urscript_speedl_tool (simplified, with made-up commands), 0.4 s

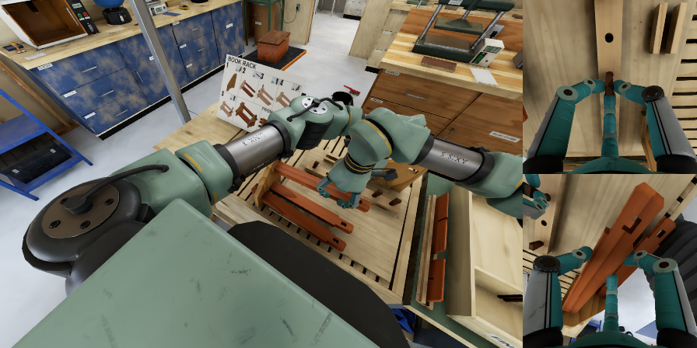R 215 454 256, 4 100 6, -59 7 -81, 41, tips 0 -35 147, 20 16 144, -19 15 144. L 327 535 381, -17 98 12, 10 -10 99, 8, tips 0 13 146, 12 -8 146, -8 -5 145. Base. Camera 613, 0 81 59, 100 0 0

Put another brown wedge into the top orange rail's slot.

right: speedl(in_tool([0.000, 0.000, 0.000, 0.00, 0.00, 0.00]), a=5)
right: rq_move(208)
right: set_thumb([0.000, 0.000, 0.000])
right: set_index([0.002, -0.001, -0.002])
right: set_middle([-0.003, 0.002, 0.000])
left: speedl(in_tool([0.011, 0.008, -0.061, 0.00, 0.00, 0.00]), a=5)
left: rq_move(255)
left: set_thumb([0.000, 0.000, 0.000])
left: set_index([0.000, 0.000, 0.000])
left: set_middle([0.000, 0.000, 0.000])
set_base([0.000, 0.000, 0.000])
